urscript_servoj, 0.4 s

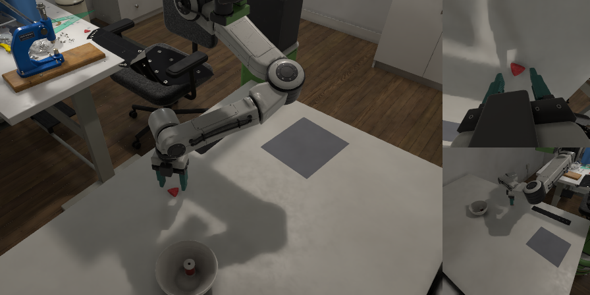R joints -88 74 108 111 -68 -80 -56, 652 180 841, 0 1 -100, 48 -88 -1, 57. Torso joints 451. Camera 1110 759 1690, -55 -47 -70, -65 76 0
servoj([-1.5337, 1.2855, 1.8784, 1.9288, -1.1826, -1.3990, -0.9714])
rq_move(102)
set_torso([0.451])

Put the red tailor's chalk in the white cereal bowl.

servoj([-1.5302, 1.2798, 1.8983, 1.9143, -1.1734, -1.3789, -0.9689])
